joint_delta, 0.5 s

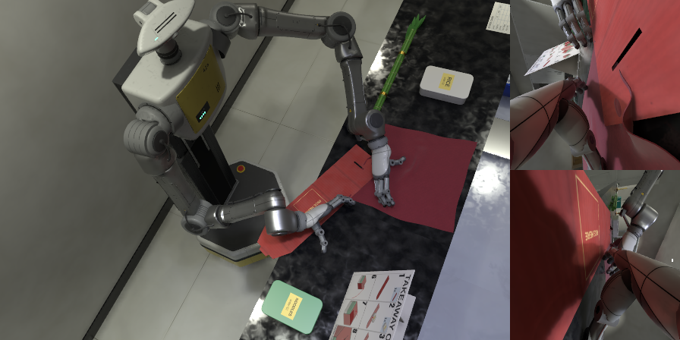R joints 12 13 -12 116 34 -63 -75, 652 -162 -4, 77 -5 -64, 12 99 6, 104, tips 6 -39 114, 24 142 111, 7 143 112, -12 143 108. L joints 63 42 -88 86 11 -15 15, 767 63 -4, 71 2 -71, -9 99 -6, 104, tips 6 40 114, 25 -142 112, 7 -143 112, -11 -143 108. Torso joints 903. Base. Camera 846 -624 1451, -34 33 -88, 88 45 -17

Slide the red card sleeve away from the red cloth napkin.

R495515495510526495488500t500500500i503500501m500500501r500500500 L497496498491498502497500t500499501i506504504m500500500
